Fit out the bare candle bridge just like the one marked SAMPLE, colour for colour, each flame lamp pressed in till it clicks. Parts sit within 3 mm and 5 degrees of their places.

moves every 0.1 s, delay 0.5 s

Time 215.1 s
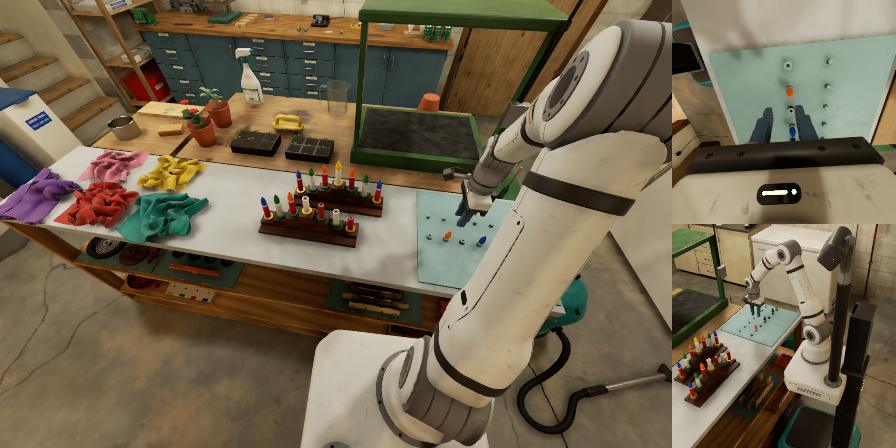C552 R600646365499600500518500598031e566527302

R554511493
R554512493
R553512492
R550512493
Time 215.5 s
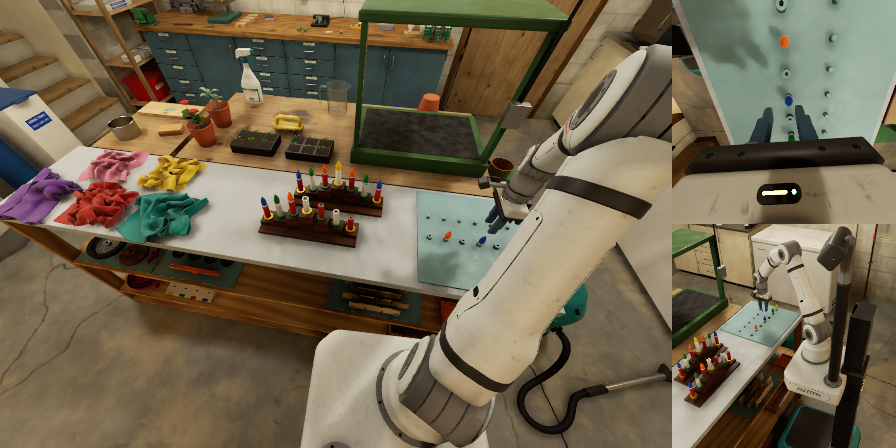C552 R623650361499600500518501598031e579533305

R545512494
R533511496
R520509497
R508505498
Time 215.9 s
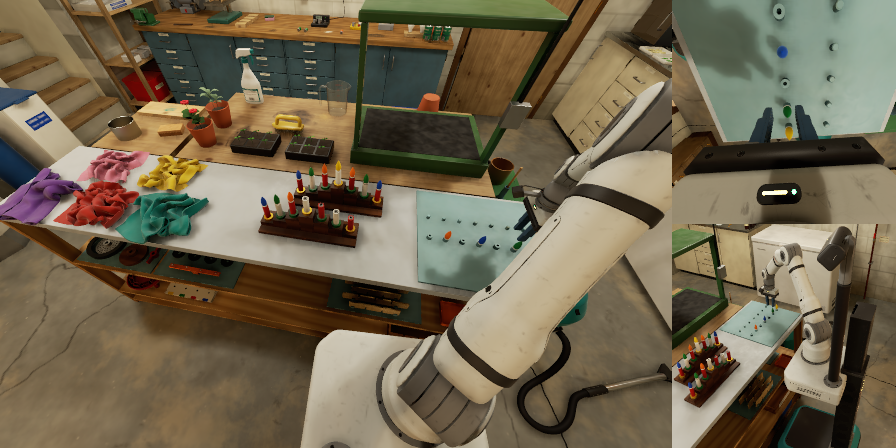C552 R646655358499600500518501598031e592541307

R502501499
hold
hold
hold
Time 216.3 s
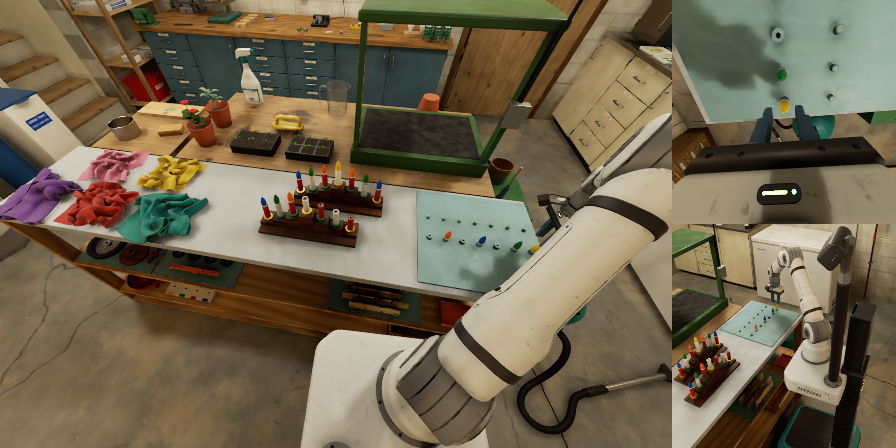C552 R661660356499600499518501598031e602549308

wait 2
R500505500
R499510500
R499514500
R500514500
R500513500
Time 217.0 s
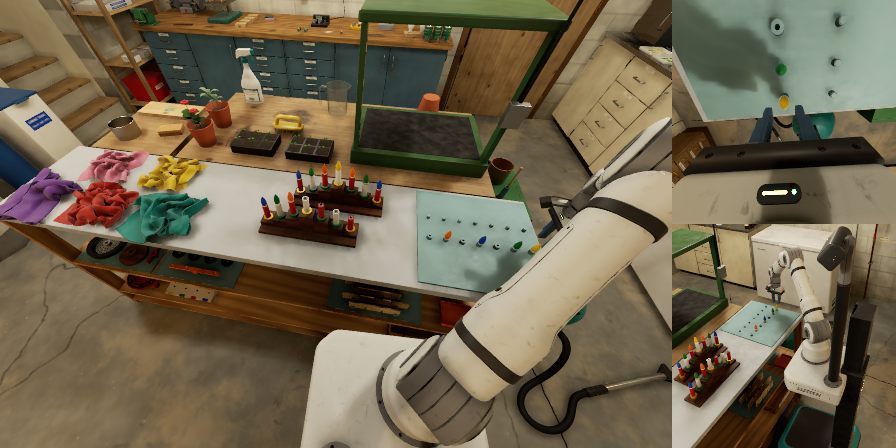C552 R662660356500600500518500598031e602549308

R500513500
R500513500
R500511500
R500506500
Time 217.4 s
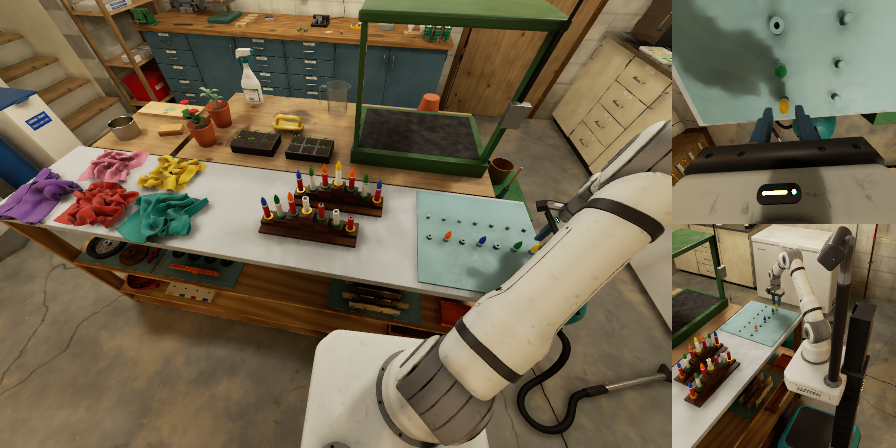C552 R661666356500600500518501598031e603552309

hold
hold
R500500500501500500468
hold
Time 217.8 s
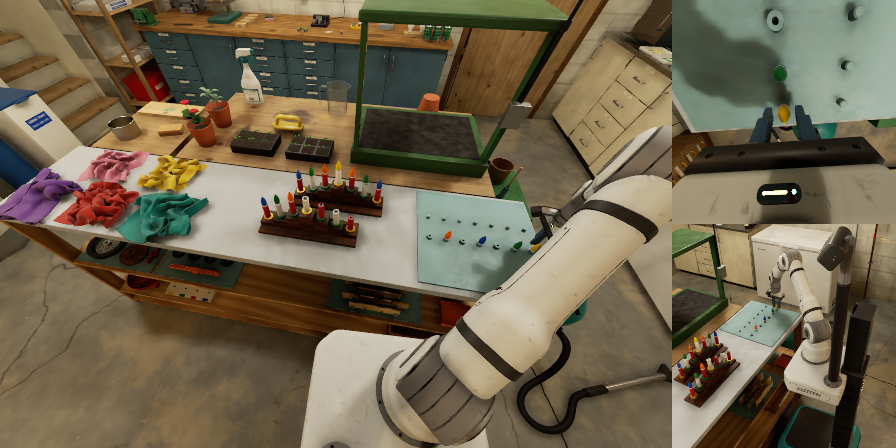C552 R661671356500600500518501598031e605554310

R500499499500500500500
hold
R500500500
hold
hold
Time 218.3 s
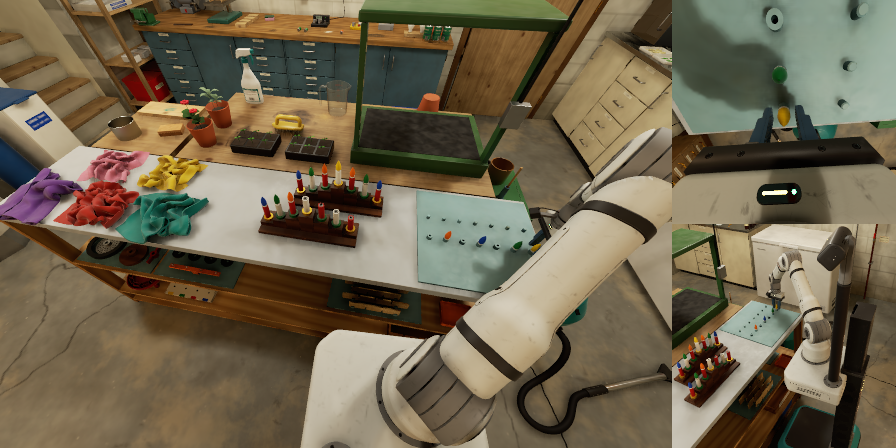C552 R661672356500600500518500598028e605554310

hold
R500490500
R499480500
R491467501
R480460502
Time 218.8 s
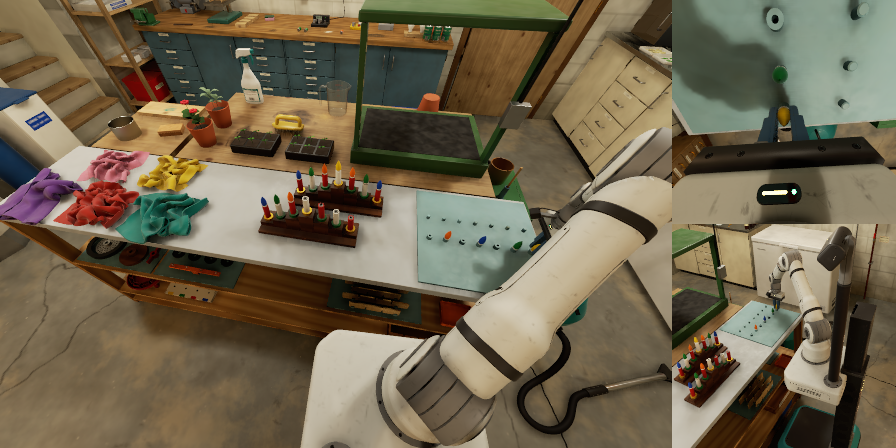C552 R661672356500600500518500598016e605554310

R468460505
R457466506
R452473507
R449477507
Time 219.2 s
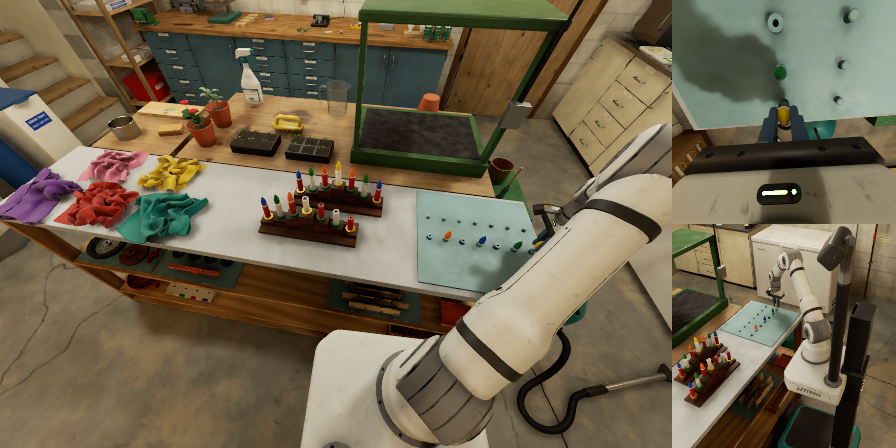C552 R660664356500600500518500598016e602550308

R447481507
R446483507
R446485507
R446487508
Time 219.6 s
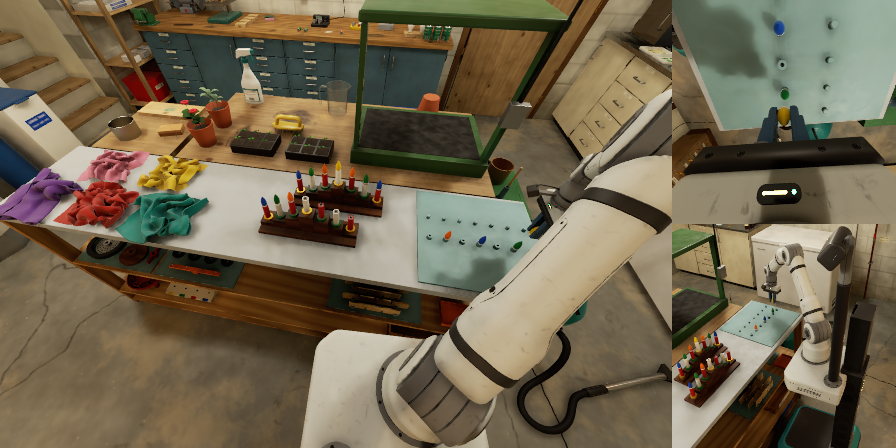C552 R643649359501600500518500598016e589537305

R445488508
R445489508
R445489507
R445490507
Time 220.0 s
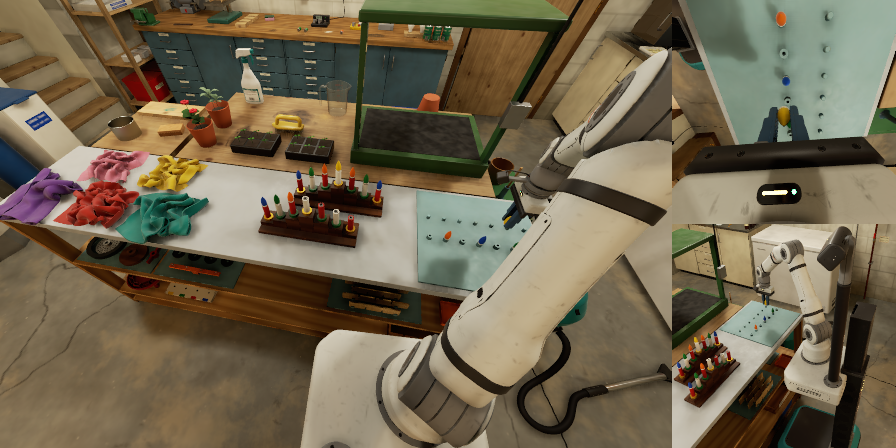C552 R621641362501600500518500598016e575529301

R444491508
R444492508
R445492508
R445493508
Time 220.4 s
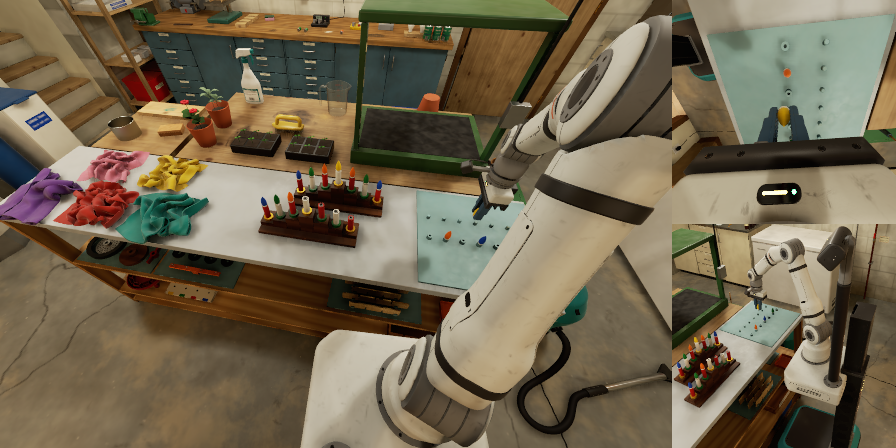C552 R597637365501600500518500598016e562524297

R444493509
R444494509
R444494508
R444494508
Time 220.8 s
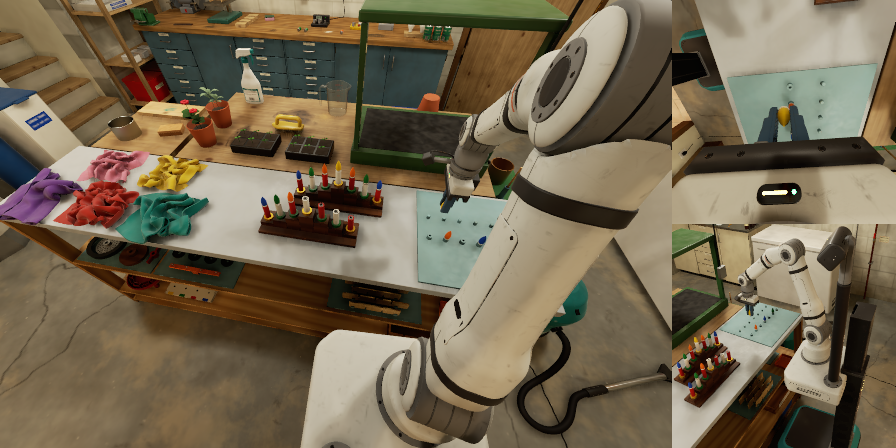C552 R573633368501600500518500598016e553521294

R444494509
R444495509
R444496509
R444497509
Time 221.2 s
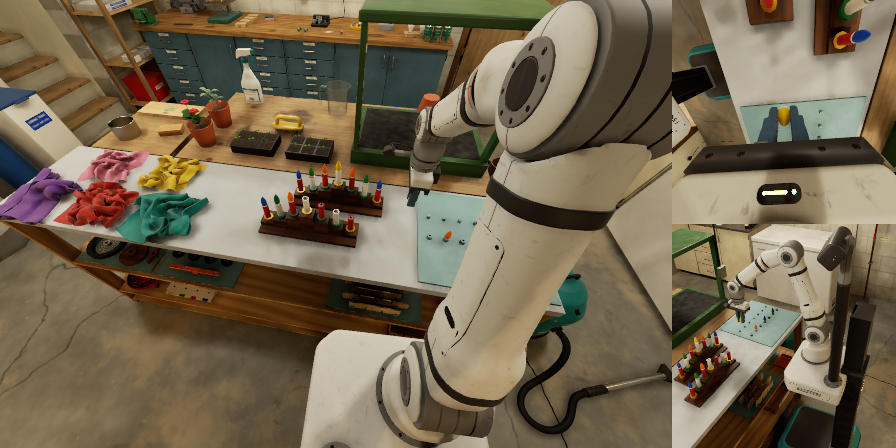C552 R549630371501600500518500598016e545521294

R444497509
R444497508
R444497508
R444498508
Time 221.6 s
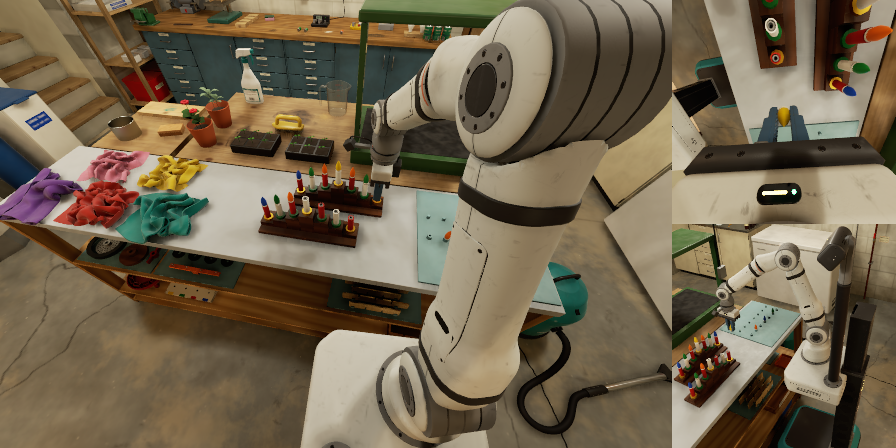C552 R526628375501600500518500598016e537522296

R447500508
R452501507
R465503505
R478504503
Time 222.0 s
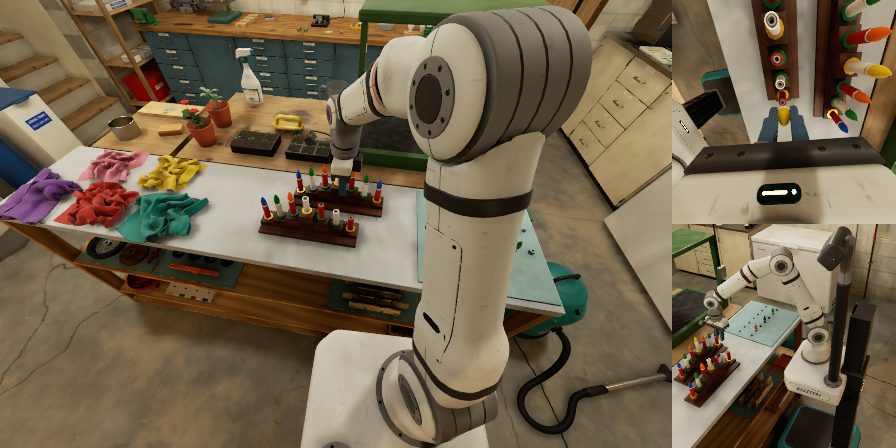C552 R502627378501600500518500598016e529525300

R490502502
hold
hold
hold
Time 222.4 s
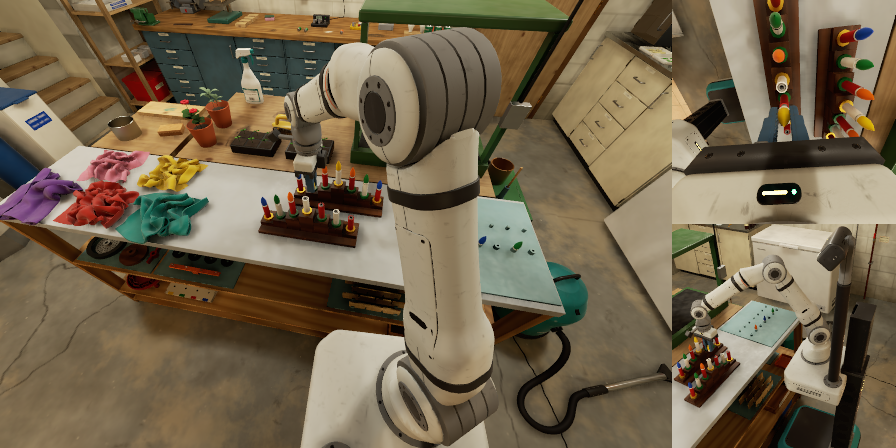C552 R482627381501600500518500598016e520529305

hold
hold
hold
R500509499
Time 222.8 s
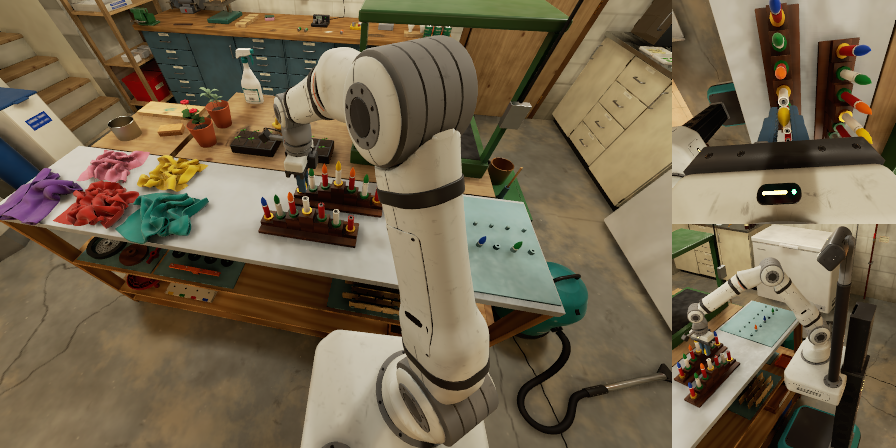C552 R479628382500600500519500598016e518530306

R500517499
R500518500
R500513500
R500510500
R500508500
R501509500
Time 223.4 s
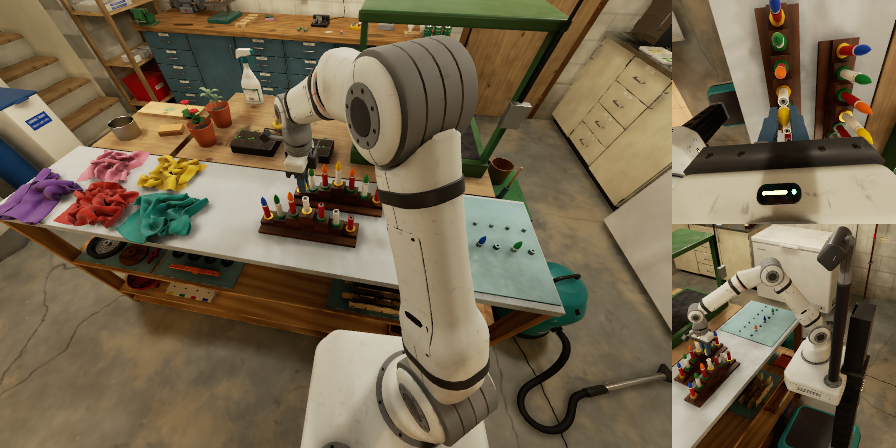C552 R479630381500600500518500598016e518531308

R501510500
R501509500
hold
R501501500
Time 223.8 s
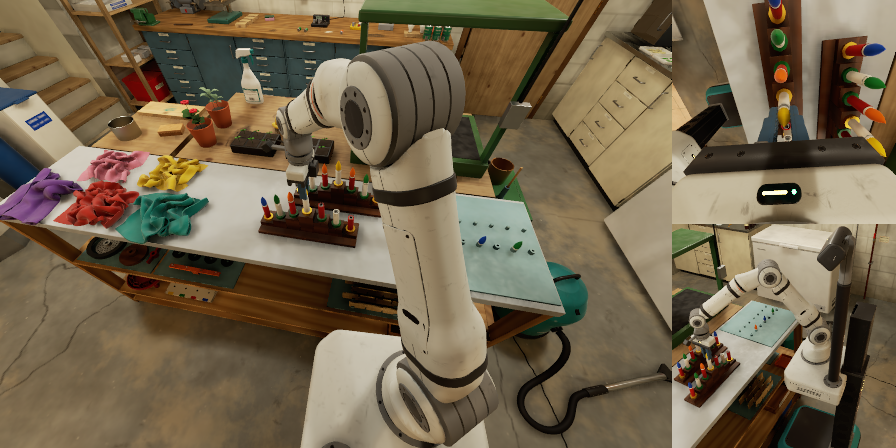C552 R479635382500600501518499598016e517532309

R501498500
hold
hold
hold
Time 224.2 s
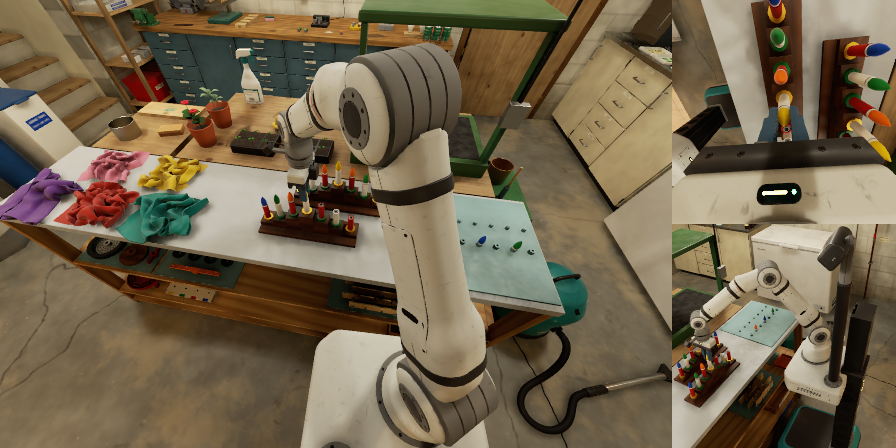C552 R479637382500600501518499598016e517532310

hold
hold
R500500500
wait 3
R500500500500500500516
hold
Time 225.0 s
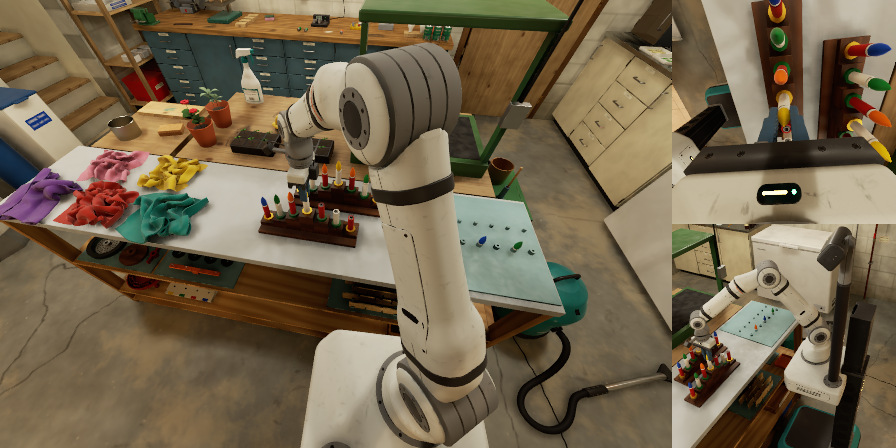C552 R479637381500600500518500598016e517532309

hold
hold
hold
hold
R501488500
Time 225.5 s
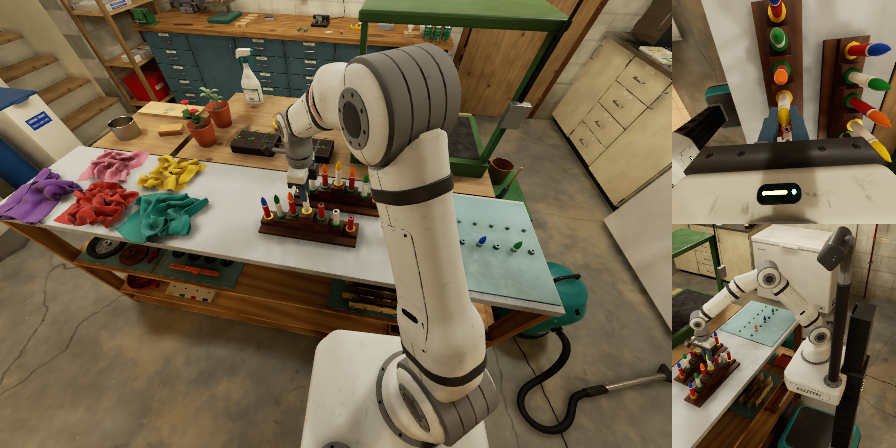C552 R479637381500600500518500598022e516532309

R502477500
R511470499
R522471497
R537483496
R549497494
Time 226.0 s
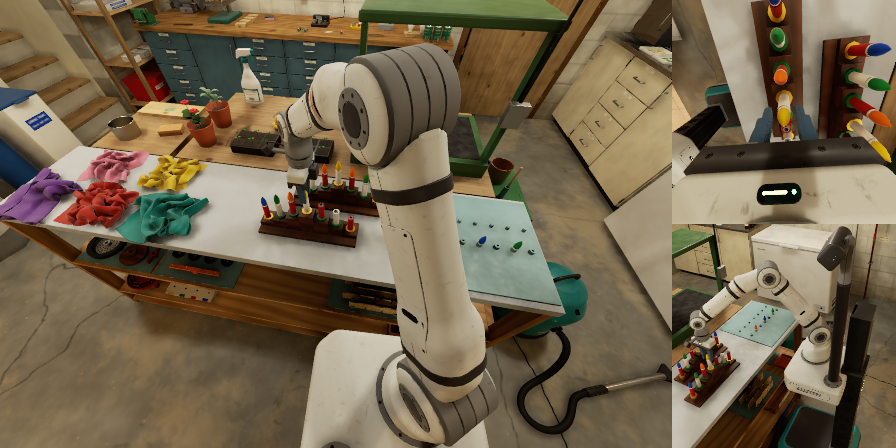C552 R479637381500600500518500598032e517532309

R554506494
R554508494
R553509494
R553510494
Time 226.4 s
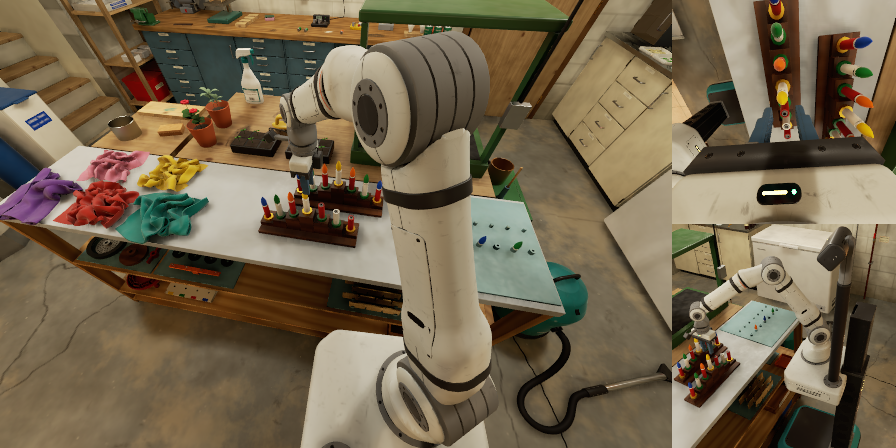C552 R485625381500600501518499598032e523527303

R553511494
R553512494
R552513494
R552514494
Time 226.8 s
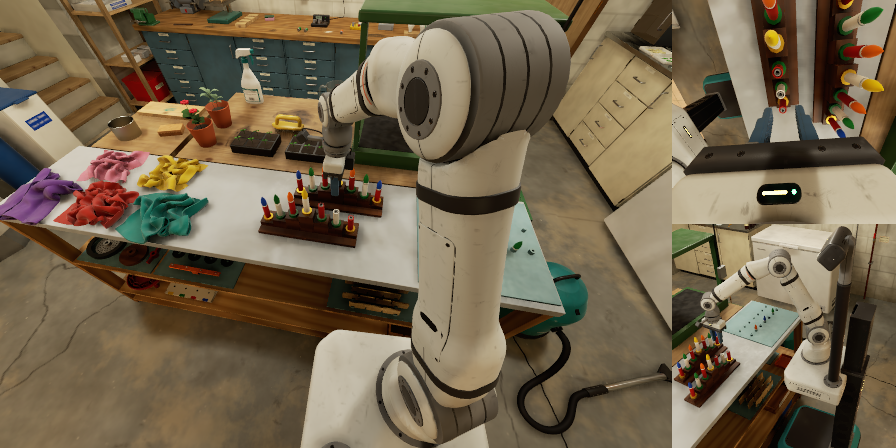C552 R508627378499600500518500598032e532524299

R552515494
R552515495
R551516495
R551517495
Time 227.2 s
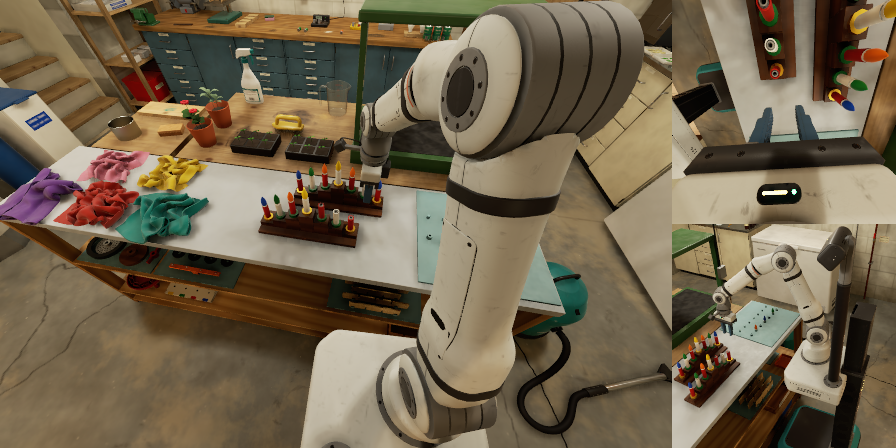C552 R531633376499600500518500598032e540522298

R551519494
R551520494
R550522494
R548523495
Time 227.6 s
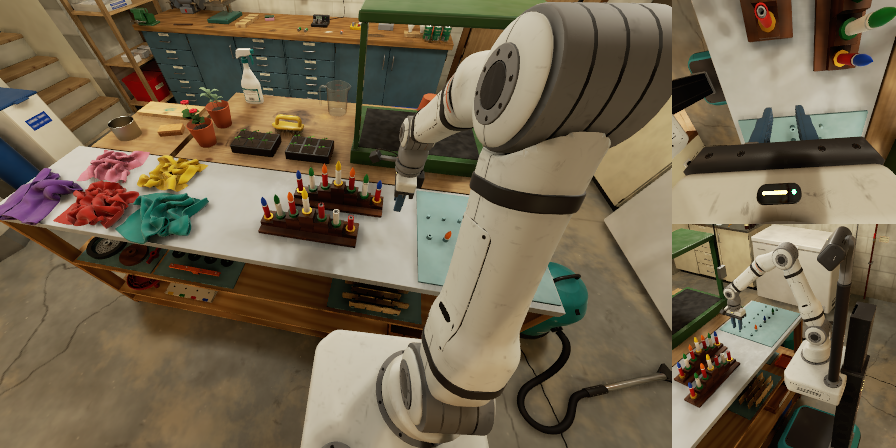C552 R553639373499600500518500598032e548523300

R544524495
R538523496
R526519497
R515514499
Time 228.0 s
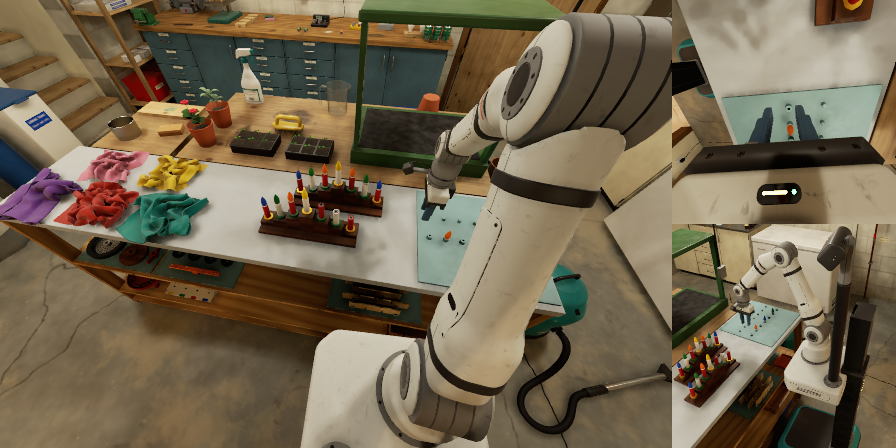C552 R575647371499600500518500598032e558527305

R506508499
hold
hold
hold
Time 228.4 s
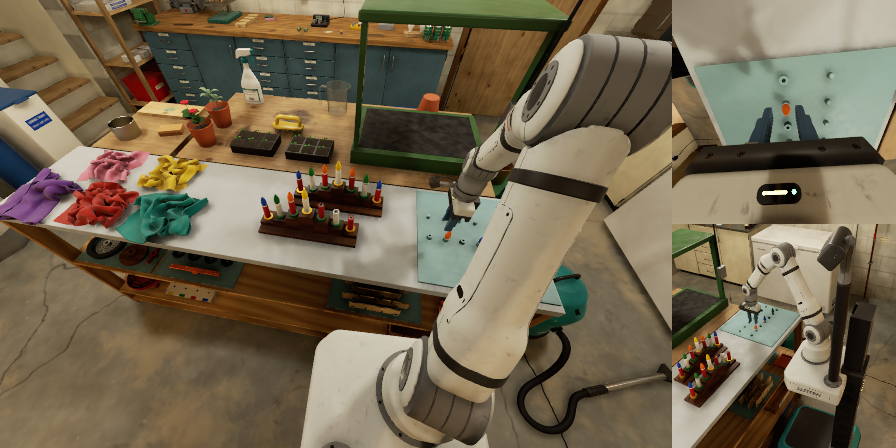C552 R593657369499600500518500598032e567532311

hold
hold
hold
R500505500
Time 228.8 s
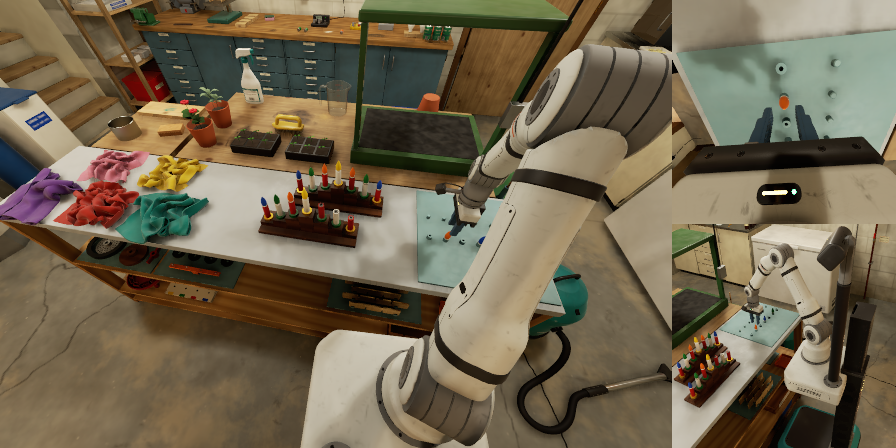C552 R595660369500600500518500598032e568533312

R500510500
R500513500
R500514500
R500514500
R500513500
R500512500
R500511500
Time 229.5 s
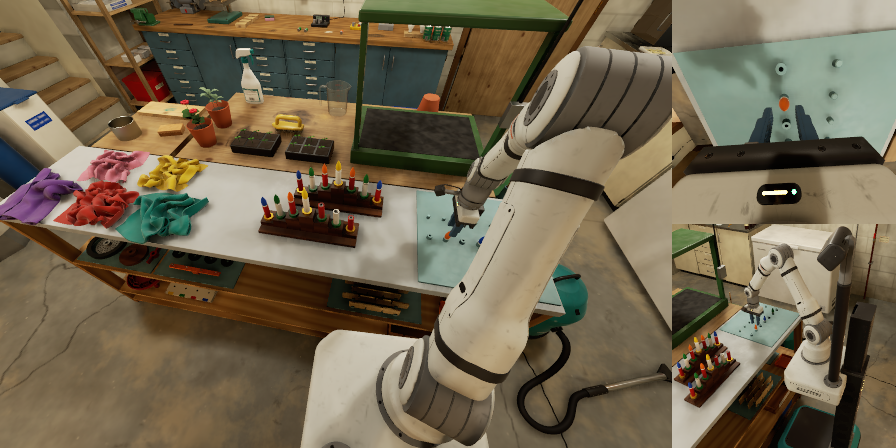C552 R595663369500600500518500598032e569535314

R500507500
hold
hold
R500499500500500500468
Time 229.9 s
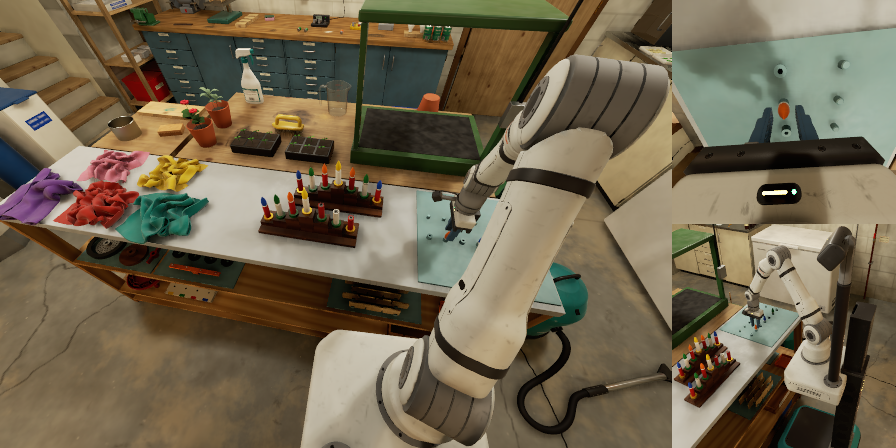C552 R595669369500600500518500598032e571537317

hold
hold
hold
hold
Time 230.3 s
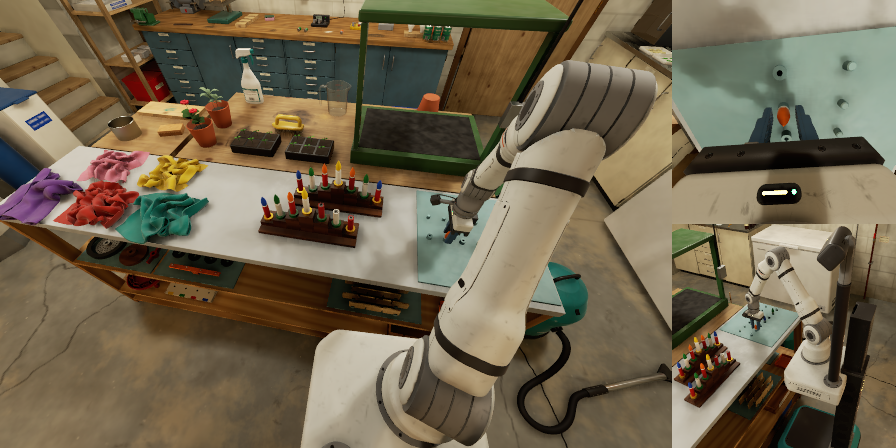C552 R595671369500600500518500598032e571538318

hold
R500500499
hold
hold
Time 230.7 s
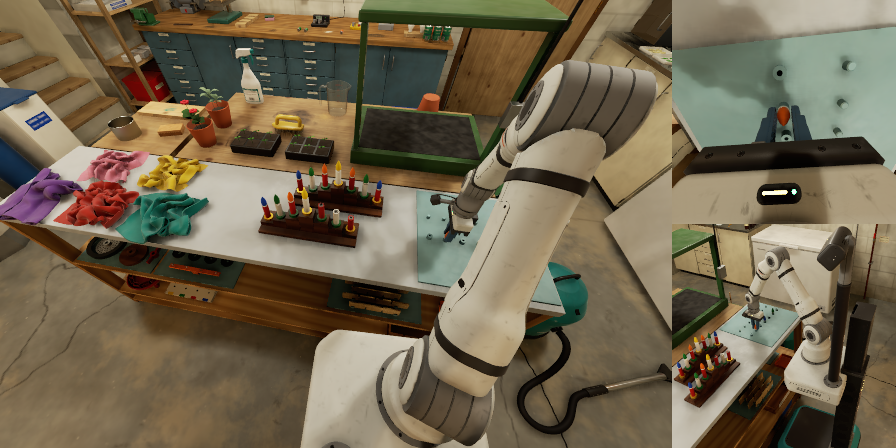C552 R595671369500600500518500598017e571538318

hold
hold
hold
R500501500
hold
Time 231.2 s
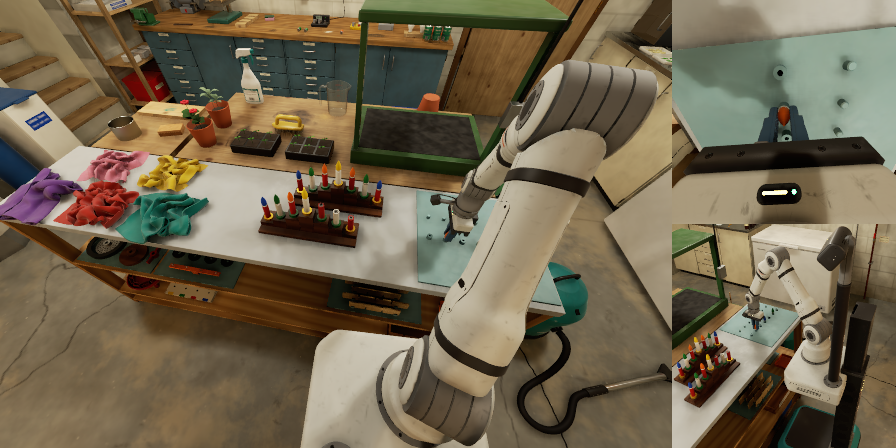C552 R595671369500600500518500598015e571538318

hold
R500492500
R497482500
R482475502
R465473503
R453476505
R448479505
R447481506
R446482506
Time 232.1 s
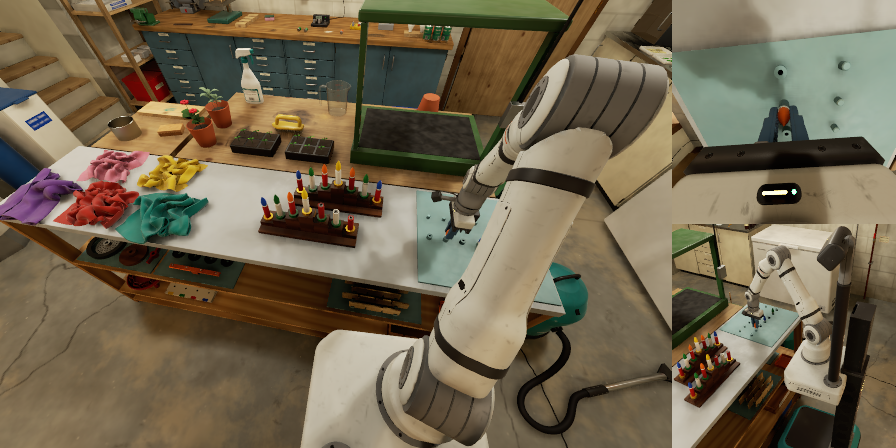C552 R592665369500600500519500598015e568535315

R445483505
R445483505
R446484506
R446484506
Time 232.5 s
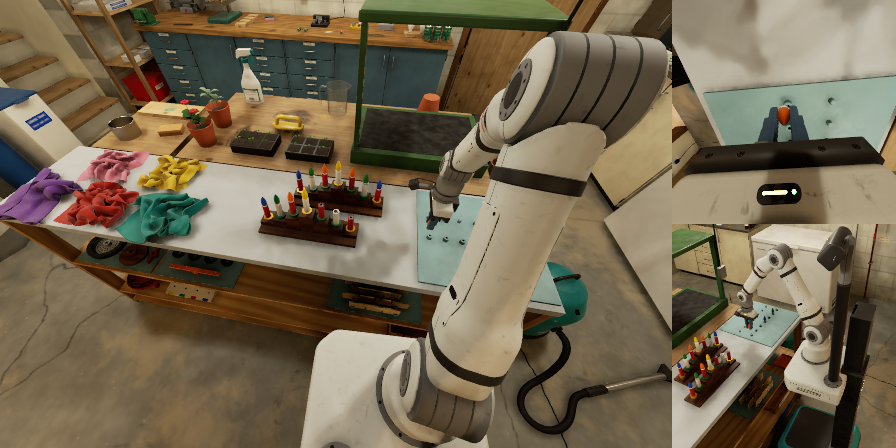C552 R571656371501600500518500598015e555529309

R445484506
R445483506
R446483505
R446483506
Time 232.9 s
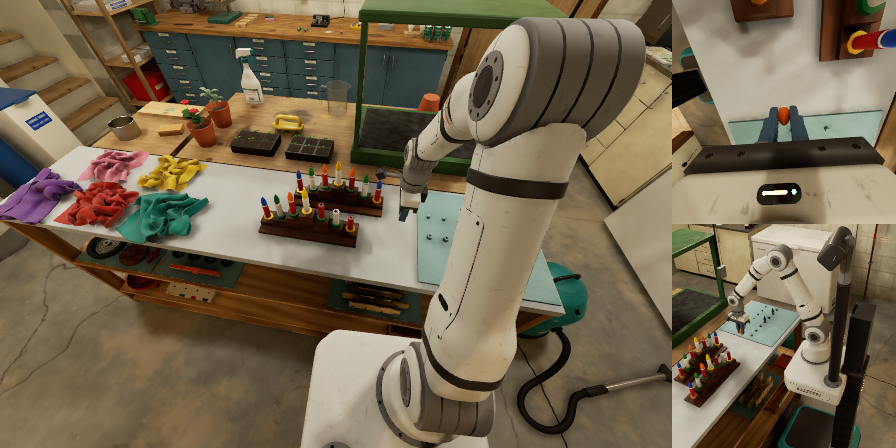C552 R548648374501600500518500598015e545526306

R445484506
R445484506
R449485506
R454488505
